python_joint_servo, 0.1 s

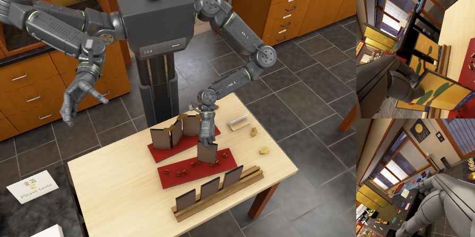R joints -10 127 22 134 -146 70 15, 529 -298 1468, 96 27 -12, 26 -96 -6, 81, tips 13 -10 103, 18 89 104, 3 90 105, -11 90 102, -24 88 86. L joints 46 42 -88 118 -1 -64 57, 455 78 987, 29 14 -95, -83 54 -18, 4, tips 13 -29 105, 20 -45 106, 5 -46 105, -8 -35 47, -18 -35 43. Torso joints 915. Base. Camera 1019 -194 2011, -58 15 -80, 30 95 -4
right.servo_j([-0.175, 2.212, 0.393, 2.346, -2.540, 1.224, 0.265])
right.gripper.move(0.081)
right.move_thumb(0.013, -0.010, 0.103)
right.move_index(0.018, 0.089, 0.104)
right.move_middle(0.003, 0.090, 0.105)
right.move_ring(-0.011, 0.090, 0.102)
right.move_little(-0.024, 0.088, 0.086)
left.servo_j([0.799, 0.727, -1.530, 2.053, -0.012, -1.108, 0.994])
left.gripper.move(0.004)
left.move_thumb(0.013, -0.029, 0.105)
left.move_index(0.020, -0.045, 0.106)
left.move_middle(0.005, -0.046, 0.105)
left.move_ring(-0.008, -0.035, 0.047)
left.move_little(-0.018, -0.035, 0.043)
torso.move(0.915)
base.move(0.000, 0.000, 0.000)

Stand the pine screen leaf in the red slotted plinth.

left.servo_j([0.795, 0.727, -1.527, 2.047, -0.010, -1.099, 1.000])
left.gripper.move(0.000)
left.move_thumb(0.014, -0.038, 0.102)
left.move_index(0.018, -0.039, 0.104)
left.move_middle(0.005, -0.042, 0.103)
left.move_ring(-0.008, -0.035, 0.048)
